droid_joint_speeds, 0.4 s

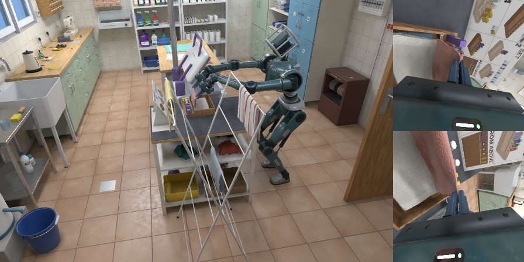R joints 83 24 -74 60 -130 62 130, 744 -189 162, 70 -2 -71, 71 0 70, 4. L joints 84 -2 -71 41 41 -64 -44, 743 16 166, 71 -1 -70, 70 1 71, 4. Torso joints 325. Base. Camera 1034 2109 1134, -11 -84 -52, -99 15 -4

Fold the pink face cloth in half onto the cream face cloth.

[-0.09, 0.11, -0.03, 0.24, -0.08, 0.02, 0.15, 1.00, -0.07, 0.14, -0.12, 0.31, -0.02, -0.05, 0.20, 1.00, 0.001, 0.000, 0.000, 0.000]
